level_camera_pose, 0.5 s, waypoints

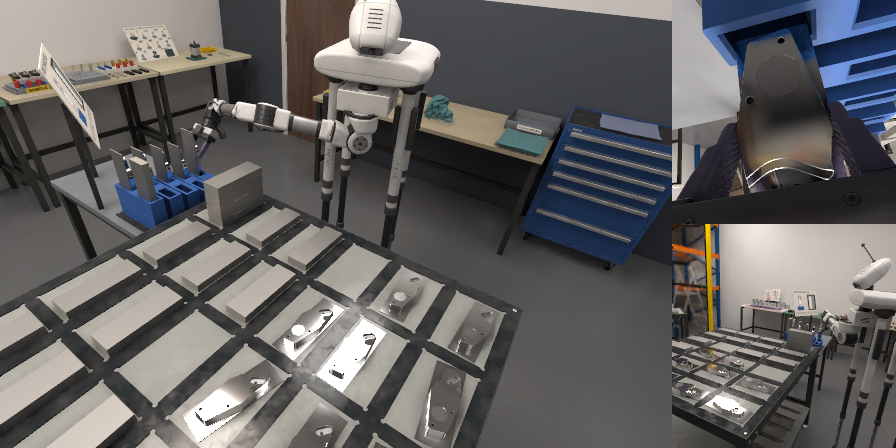R -575 724 1504, -40 71 -58, 83 0 -56, 68. Base. Camera 820, 4 58 81, 100 -6 0
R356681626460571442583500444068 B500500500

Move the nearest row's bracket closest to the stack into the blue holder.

R357693626460571442583500444058
